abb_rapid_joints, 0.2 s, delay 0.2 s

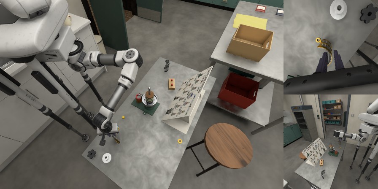R joints 8 103 105 119 86 71 -41, 422 -383 93, 0 0 -100, -99 -12 0, 19. Torso joints 678. Base. Camera 646 -635 928, -3 54 -84, 100 -2 -5
MoveAbsJ [7.7,102.7,104.5,119.1,85.7,71.4,-41.3], vmax, fine, tool0;
g_MoveTo 19.4;
Set_torso [678.0];
Set_base [0.0,0.0,0.0];

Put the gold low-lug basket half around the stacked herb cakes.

MoveAbsJ [7.7,102.7,104.6,119.2,85.8,71.4,-41.3], vmax, fine, tool0;
g_MoveTo 0.4;
Set_base [0.1,0.2,0.0];
